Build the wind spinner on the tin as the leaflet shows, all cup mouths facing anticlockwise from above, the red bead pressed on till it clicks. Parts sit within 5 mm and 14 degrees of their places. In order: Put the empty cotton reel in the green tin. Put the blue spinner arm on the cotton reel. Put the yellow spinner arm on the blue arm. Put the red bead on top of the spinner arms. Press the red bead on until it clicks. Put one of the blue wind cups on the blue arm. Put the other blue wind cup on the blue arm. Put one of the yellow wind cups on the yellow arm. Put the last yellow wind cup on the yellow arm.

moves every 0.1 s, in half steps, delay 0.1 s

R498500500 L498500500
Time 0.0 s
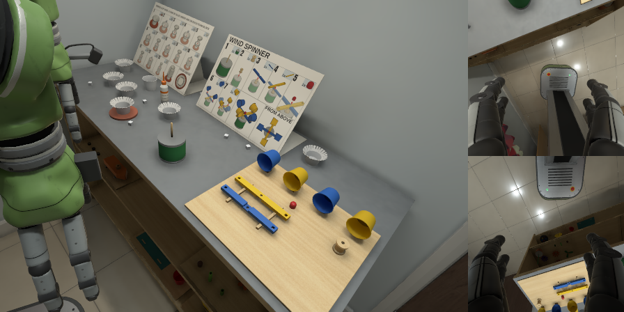C539 R455581301500600500460500592126t518426647i518574647m482574647r482426647e395546261 L422582371500600500540500408126t518574647i518426647m482426647r482574647e352545350

B503498504
B511495515
B521490529
R508502499 B531485543
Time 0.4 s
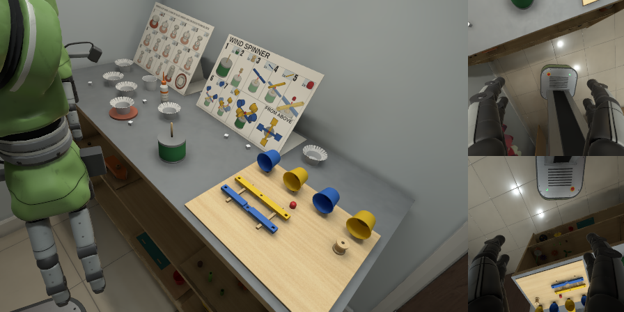C539 R457581304501600500457500590126t518426647i518574647m482574647r482426647e398547261 L421581373501600500543500410126t518574647i518426647m482426647r482574647e353545350

B540481554
B548479563
B552477569
L502500502 B554476572
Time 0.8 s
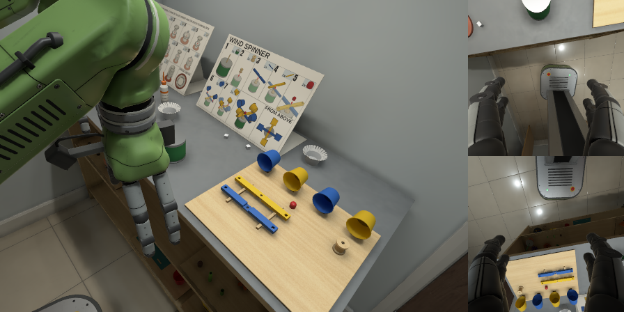C539 R476581321500600500442500582126t518426647i518574647m482574647r482426647e422547268 L429581383500600500558500418126t518574647i518426647m482426647r482574647e364545349

B554477572
B551478569
B546480562
B539482553
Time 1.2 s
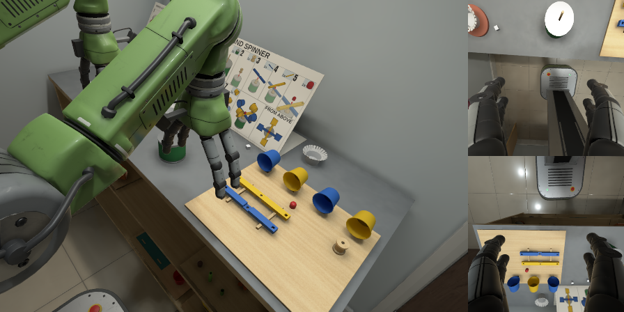C539 R494582347500600500426500567126t518426647i518574647m482574647r482426647e452546284 L435582398500600500574500433126t518574647i518426647m482426647r482574647e378545350

B530486542
B520490529
B510495514
hold
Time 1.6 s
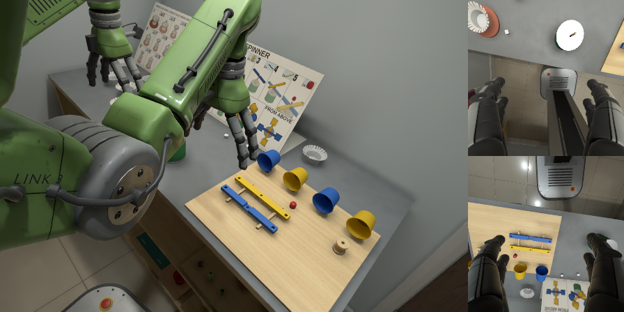C539 R501582362500600500419500559126t518426647i518574647m482574647r482426647e468546296 L437582406500600500581500441126t518574647i518426647m482426647r482574647e386545352

hold
hold
hold
hold
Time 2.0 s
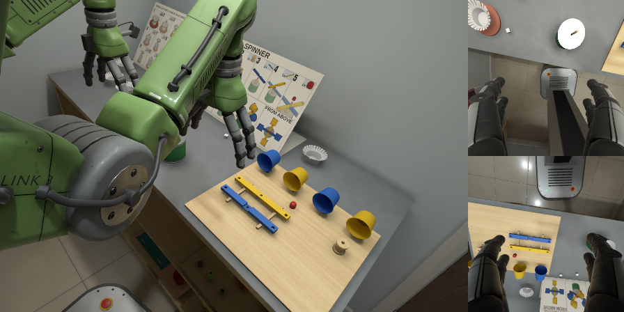C539 R499581361500600500419500559126t518426647i518574647m482574647r482426647e469546297 L435581405500600500581500442126t518574647i518426647m482426647r482574647e386545352

hold
hold
hold
hold
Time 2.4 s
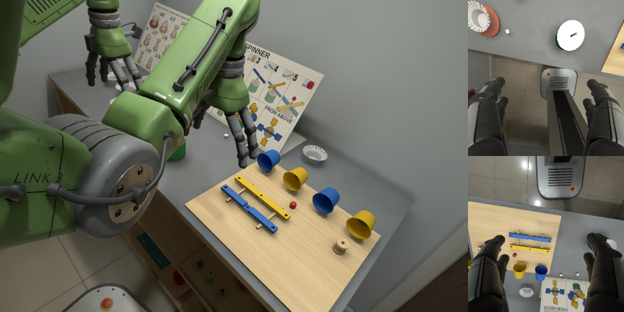C539 R500582362500600500419500559126t518426647i518574647m482574647r482426647e469546297 L436582406500600500581500441126t518574647i518426647m482426647r482574647e387545352

R521504498t500504500i500496500m500496500r500504500 L496498524500492500500
R549510497500502500500t500509500i500491500m500491500r500509500 L497500552500484500500
R575516499500504500500t500511500i500489500m500489500r500511500 L496500579500478500500
R592520498500506500500t500510500i500489500m500489500r500511500 L489500596500472500500
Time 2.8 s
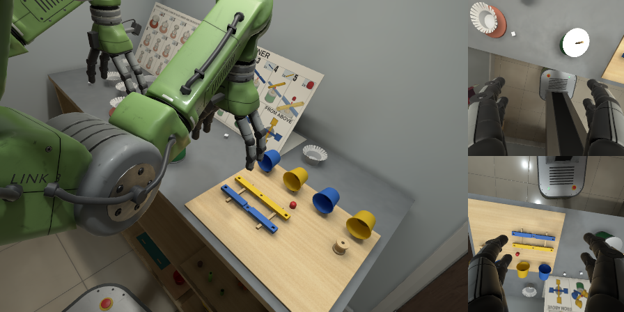C539 R507583361500600500420500559117t518433647i518567647m482567647r482433647e470547299 L435582413500600499586500448126t518574647i518426647m482426647r482574647e390545355

R597520491500506500500t500507500i500489500m500489500r500511500 L476498599502468500500
R597522481500506498500t500506500i500489500m500489500r500511500 L457498592502468500500
R592522472501506496500t500505500i500489500m500489500r500511500e531506518 L431498569502470500500
R589522465501506496500t500506500i500489500m500489500r500511500e532502514 L410498547502470500500
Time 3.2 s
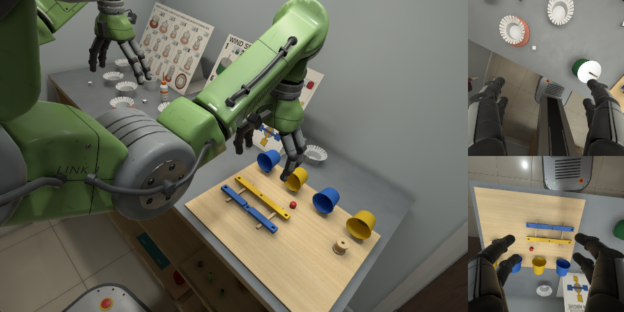C539 R529588359499600500422499563093t518444647i518553647m482553647r482447647e477549306 L429582434500600498595500469126t518574647i518426647m482426647r482574647e396544368

R587524457500506498500t500507500i500489500m500489500r500511500 L399498533504468501500
R587526455500506498500t500508500i500489500m500489500r500511500 L398498527504468501500
R588526453t500509500i500489500m500489500r500511500 L401498519502470500500
R586528452501504496500t500509500i500489500m500489500r500511500 L408498514500472502500
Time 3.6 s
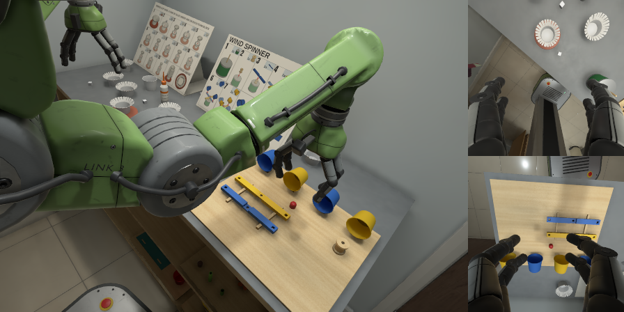C539 R548594350499600500425499566071t518453647i518539647m482539647r482461647e486550309 L407582442501600500600499493126t518574647i518426647m482426647r482574647e393544370

R582532452501506496500t500509500i500495500m500495500r500505500 L428500507500478502500
R580540451498506498500t500510500i500496500m500496500r500504500 L449500503502486502500
R573550454498506498500t500501499i500497499m500497499r500503499 L472498499
R564560461501506496500t500508498i500485496m500485496r500515496 L490498498500498502500
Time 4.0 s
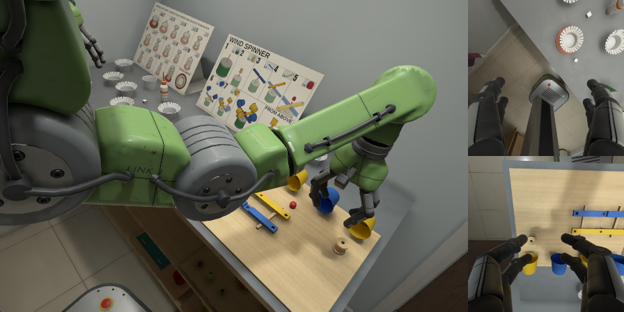C539 R566602340499600500428499569051t518464647i518532647m482532647r482468647e496552309 L393582444501600500600499507126t518574647i518426647m482426647r482574647e390544371

R546566472501506496500t500503500i500499500m500499500r500501500
R527566483t500504501
R510554492500502498500t500502501
R500538498
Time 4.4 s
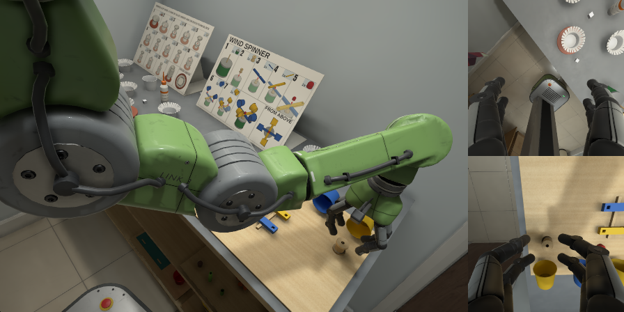C539 R575616335499600500430499571044t518468647i518528647m482528647r482472647e503556309 L393582444500600499600500507126t518574647i518426647m482426647r482574647e390544371

R496520499
R496506499
hold
hold
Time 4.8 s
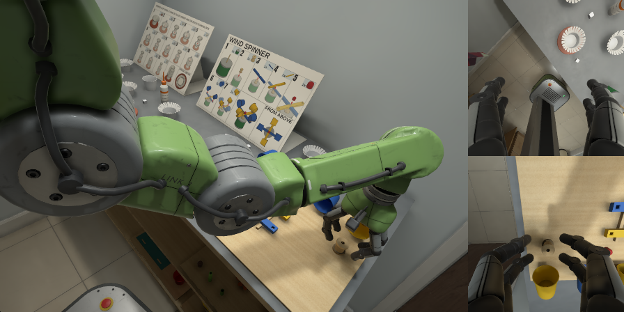C539 R575620335500600500430500572044t518470647i518530647m482530647r482470647e502558309 L393582444500600499600500507126t518574647i518426647m482426647r482574647e390544371

hold
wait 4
R496498497 L496498497
hold
hold
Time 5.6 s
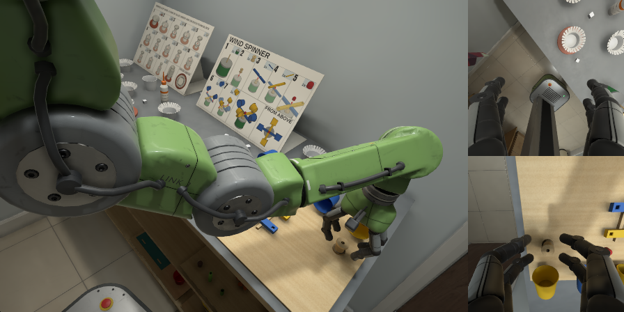C539 R575620334500600500430500572044t518470647i518530647m482530647r482470647e502558309 L393581444500600499600500507126t518574647i518426647m482426647r482574647e390543371

hold
R501514506
R502530511
R503540509
R501542504500500498500
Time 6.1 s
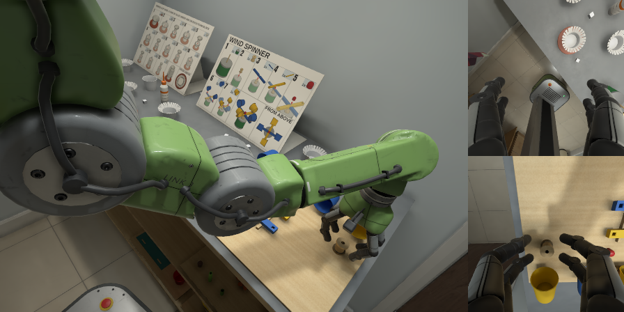C539 R575623336500600500430500572044t518470647i518530647m482530647r482470647e503559309 L393581444500600499600500507126t518574647i518426647m482426647r482574647e390543371

R498536500
R498524498
R498512498
hold
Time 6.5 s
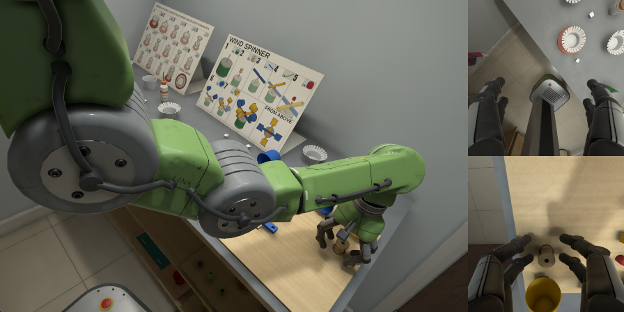C539 R576631336500600500430500572044t518470647i518530647m482530647r482470647e503561310 L393581444500600499600500507126t518574647i518426647m482426647r482574647e390543371

hold
hold
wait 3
Rt500506500i500494500m500494500r500506500
Rt500512500i500488500m500488500r500512500
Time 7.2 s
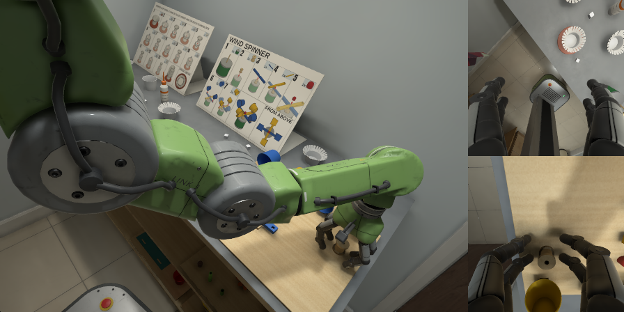C539 R576632336500600500430500572044t518470647i518530647m482530647r482470647e503561310 L393581444500600499600500507126t518574647i518426647m482426647r482574647e390543371

Rt500513500i500488500m500488500r500512500
Rt500502499i500497499m500497499r500503499
Rt500506498i500491497m500491497r500509497
Rt500504500i500496500m500495500r500505500
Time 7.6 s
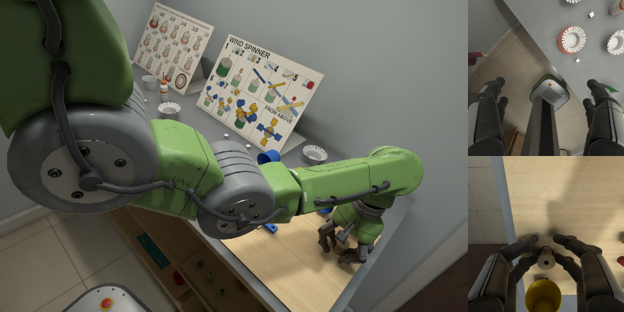C539 R576632336500600500430500572022t518481646i518519646m482519646r482481646e503561310 L393581444500600499600500507126t518574647i518426647m482426647r482574647e390543371

Rt500505499i500495499m500494499r500506499
Rt500506498i500492497m500489496r500511496
Rt500508496i500487494m500484493r500516493
hold
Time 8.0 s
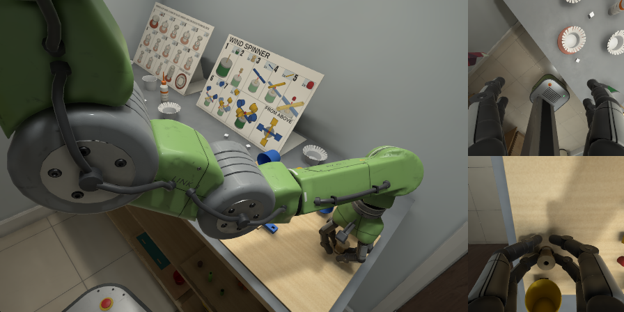C539 R576632336500600500430500572006t518489644i518510644m482517646r482483646e503561310 L393581444500600499600500507126t518574647i518426647m482426647r482574647e390543371

Ri500495498
Rt500499501i500501501m500490496r500511496
R498492500t500493503i500509504m500498499r500503499
R498484500t500494502
R498478498t500499500i500501500m500491497r500508497
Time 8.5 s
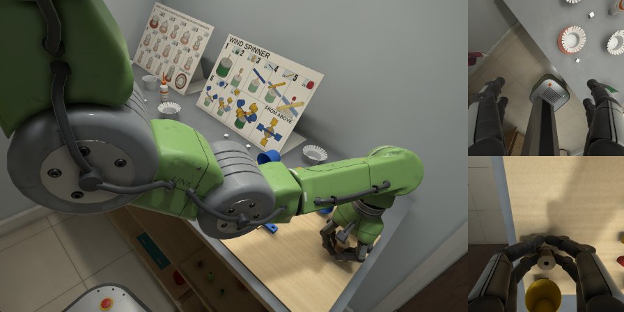C539 R576631336501600500430500572002t518490644i518507643m482517646r482484646e503561310 L393581444500600499600500507126t518574647i518426647m482426647r482574647e390543371

R498476498t500507497i500491496m500484494r500515494
R498480498
hold
hold
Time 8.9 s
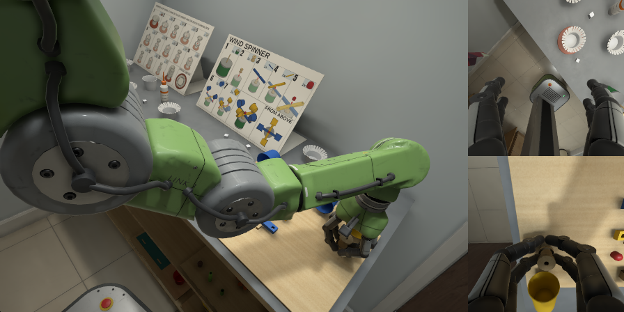C539 R575627336501600500430500572000t518492643i518505642m482516646r482484646e503560309 L393581444500600499600500507126t518574647i518426647m482426647r482574647e390543371

Rt500495502i500506503m500495499r500505499
Rt500494502i500509503m500497499r500502499
R498484500t500496501i500506502m500495498r500505498
R496460501500498500500t500503499i500496498m500488496r500512496
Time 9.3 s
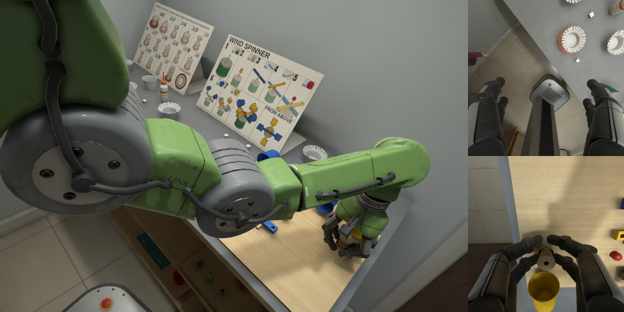C539 R575627336500600500430500572008t518487645i518511644m482517646r482483646e503560309 L393581444500600499600500507126t518574647i518426647m482426647r482574647e390543371

R489434506500492500500t500507497i500490496m500485494r500515494
R477414514500486500500t500506498
R461408526500484502500i500496498
R444418539500484502500t500499501i500502501m500490497r500510497
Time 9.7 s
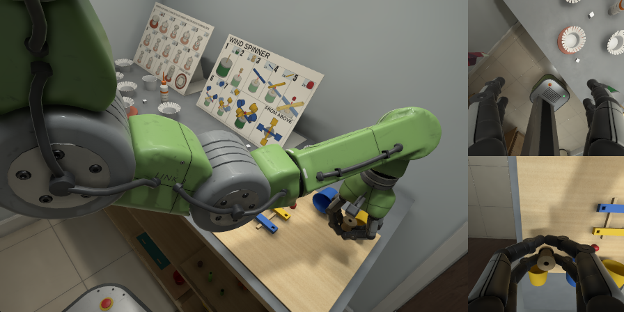C539 R572611339501600500425501567000t518492643i518505642m482516646r482484646e501557310 L393581443500600499600500507126t518574647i518426647m482426647r482574647e390543371

R430434549500482502500t500494502i500509503m500498499r500502499
R420452553498482502500t500494502
R415468558500484502500t500499500i500501500m500491497r500509497
R412482562500484502500t500506498i500491497m500485495r500515495
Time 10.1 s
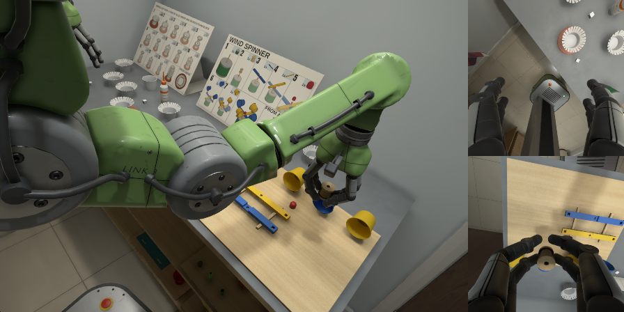C539 R557598350501600500418501557010t518487645i518512644m482517646r482483646e493554311 L393581444500600499600500507126t518574647i518426647m482426647r482574647e390543371

R410490561500482502500t500507497i500490496m500485494r500515494
R408494561500482502500
R408496561502482502500i500497499
R410496561502484502500t500495502i500506503m500495499r500505499
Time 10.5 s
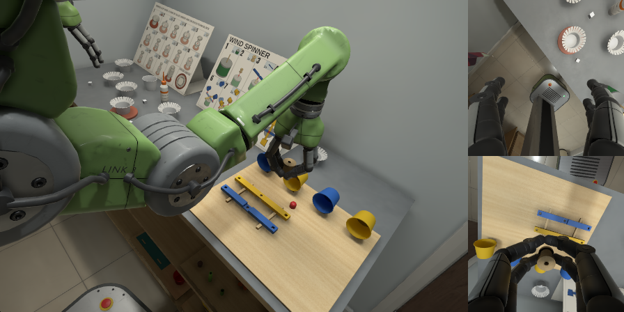C539 R537596363501600500411501545000t518492643i518505642m482516646r482484645e484554311 L393581444500600499600500507126t518574647i518426647m482426647r482574647e390543371

R410496561500484502500t500493503i500509504m500498500r500502500e480496511
R410496561500482502500t500496502i500506502m500495499r500505499e483494513
R410496561502482502500t500504499i500496498m500488496r500512496e485498518
R408496561502484502500t500507497i500490496m500485494r500515494e488500522
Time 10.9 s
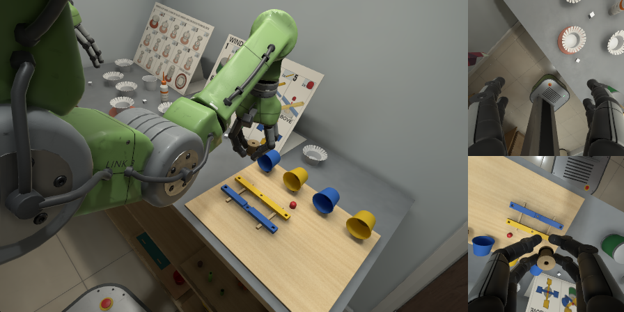C539 R518595377501600499406501533009t518487645i518512645m482517646r482483646e480553313 L393582444500600499600500507126t518574647i518426647m482426647r482574647e390543371

R408496561502484502500r500515494e489500528
R410496561502484502500i500496498e488498532
R410496561502482502500t500499500i500502500m500490496r500510496
R410496561502482502500t500494502i500509503m500498499r500502499
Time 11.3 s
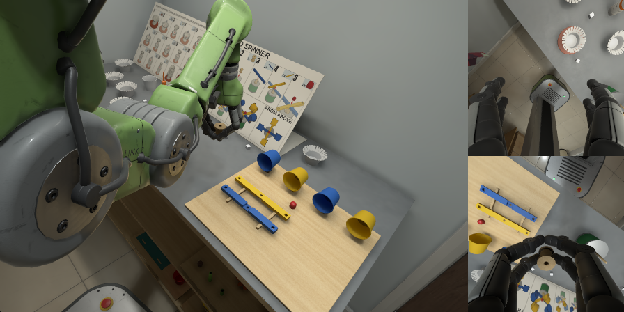C539 R498595391501600499402501522000t518492643i518505642m482516646r482484646e477553319 L393581444500600499600500507126t518574647i518426647m482426647r482574647e390543371

R410496561502484502500
R410496561502484500500t500499501i500501501m500491497r500509497
R415498558502484500500t500506497i500491496m500485494r500515494
R419502555502484502500t500507497m500485494r500515494
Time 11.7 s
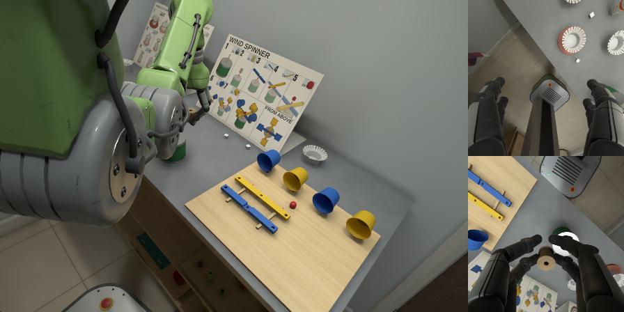C539 R479594405501600499400501509007t518488645i518511644m482516646r482484646e473552330 L393582444500600499600500507126t518574647i518426647m482426647r482574647e390543371

R436508541502488502500
R463518524i500497499
R486520508502498500500t500495503i500506503m500495499r500505499
R498510500t500493503i500509504m500498500r500502500
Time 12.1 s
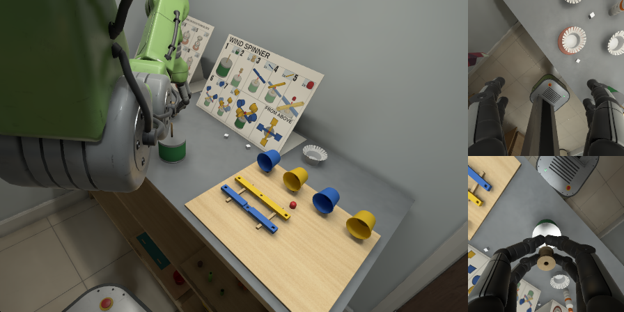C539 R467597413500600499400500502000t518492643i518505642m482516646r482484646e469551338 L392582444500600499600500507126t518574647i518426647m482426647r482574647e390543371

Rt500496501i500506502m500495498r500505498
Rt500504498i500496498m500488495r500512495
Rt500507497i500490496m500485494r500515494
hold
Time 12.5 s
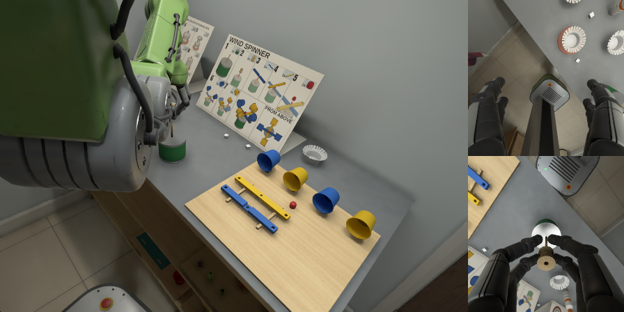C539 R467598413500600500400500502003t518489644i518509643m482516646r482484646e469552338 L393581444500600499600500507126t518574647i518426647m482426647r482574647e390543371

Ri500496498
Rt500499500i500501500m500490496r500510496
Rt500494502i500509503m500498499r500502499
hold
Rt500499500i500501500m500491497r500508497
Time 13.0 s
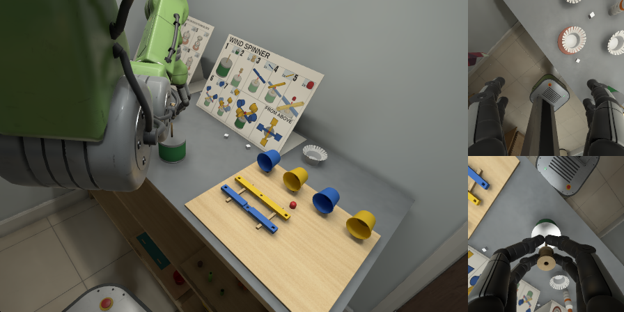C539 R467598413500600500400500502002t518490643i518507643m482517646r482483646e469552338 L393582444500600499600500507126t518574647i518426647m482426647r482574647e390543371

Rt500506498i500491497m500485495r500515495
Rt500507498r500515495
Rm500486495
R501498496
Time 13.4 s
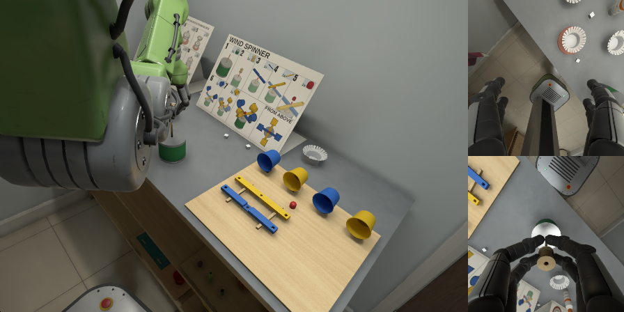C539 R467598413500600500400500502000t518492643i518505642m482516646r482484646e469552338 L393582444500600499600500507126t518574647i518426647m482426647r482574647e390543371

Rt500495502i500506502m500495498r500505498
Rt500493502i500509503m500498499r500502499
Rt500496501i500506501m500495498r500505498
R501502496t500503499i500496498m500488496r500512496
R501516494504498501500t500507497i500490496m500485494r500515494
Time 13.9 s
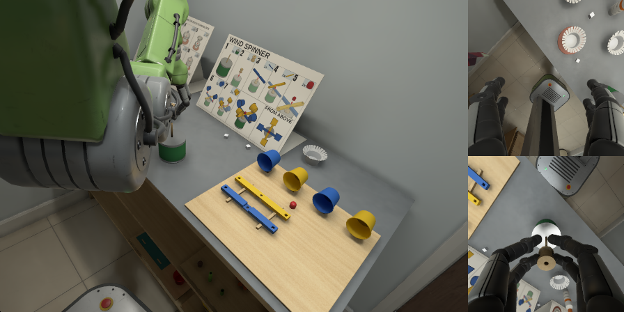C539 R467598413500600500400500502010t518486645i518512644m482517646r482483646e469552338 L393582444500600499600500507126t518574647i518426647m482426647r482574647e390543371

R501530492t500506498i500492497
R501532494504498501500
R501528496502500500500t500499501i500502501m500490497r500510497
R501526496t500494503i500509504m500498500r500502500
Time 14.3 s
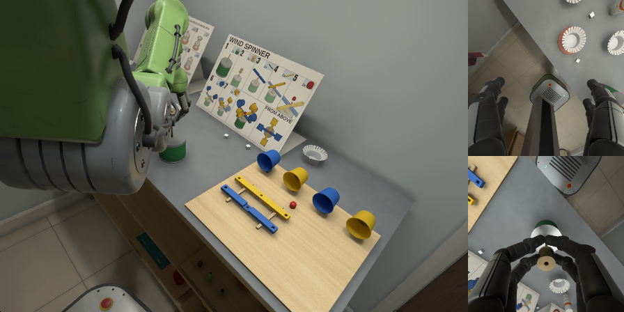C539 R467603412500600502400500501000t518492643i518505642m482516645r482484645e469556336 L393582444500600499600500507126t518574647i518426647m482426647r482574647e390543371

R498524498t500494502
R500524498t500499500i500501500m500491497r500509497
R500526498t500507497i500491496m500485494r500515494
R501526496m500485494r500515494
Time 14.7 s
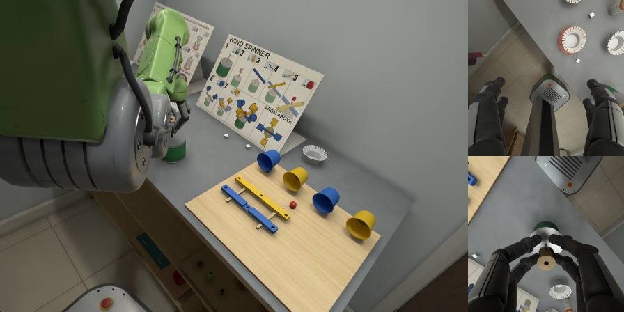C539 R467609412500600501400500501009t518487645i518512645m482517646r482483646e469558335 L393582444500600499600500507126t518574647i518426647m482426647r482574647e390543371

R501526496t500504498
R501524496
R500522498t500495502i500506502m500495498r500505498
R500514498t500493502i500509503m500498499r500502499
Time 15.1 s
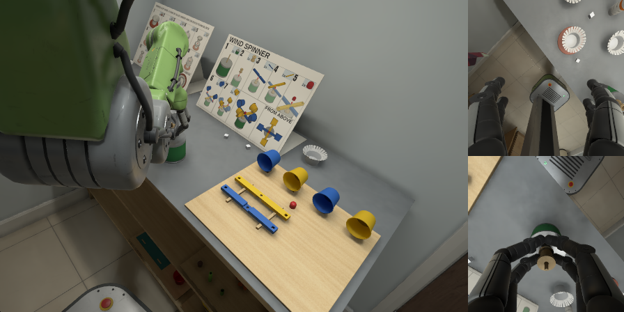C539 R467615412500600501400500501000t518492643i518505642m482516646r482484646e469560334 L393582444500600499600500507126t518574647i518426647m482426647r482574647e390543371

Rt500496501i500506502m500495498r500505498
Rt500503499i500496499m500488496r500512496
Rt500507497i500490496m500485494r500515494
Rt500506498
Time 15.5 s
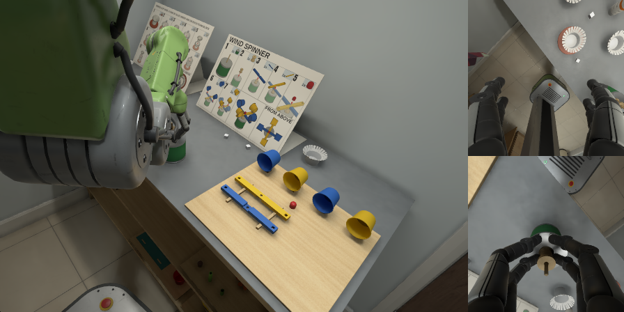C539 R467617412500600502400500501007t518487644i518511644m482517646r482484645e469560334 L393582444500600499600500507126t518574647i518426647m482426647r482574647e390543371

Ri500496498m500486495r500514495
Rt500497501i500503501m500492497r500508497
Rt500487503i500514504m500503500r500497500
Rt500482503i500521504m500511501r500489501
Rt500485502i500519503m500512501r500488501
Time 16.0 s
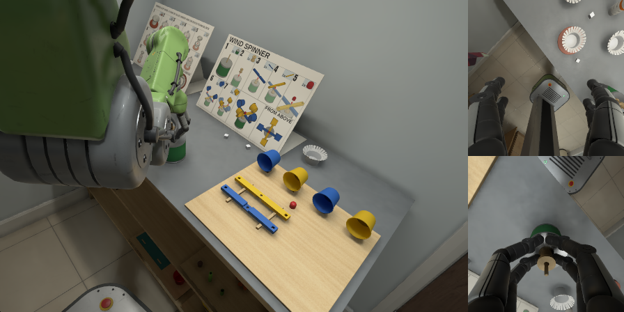C539 R467617412500600502400500501006t518487644i518509643m482517645r482483645e469560334 L393582444500600499600500507126t518574647i518426647m482426647r482574647e390543371

Rt500492501r500490501
Ri500505501m500504501r500496501
Rm500501500
R500494498
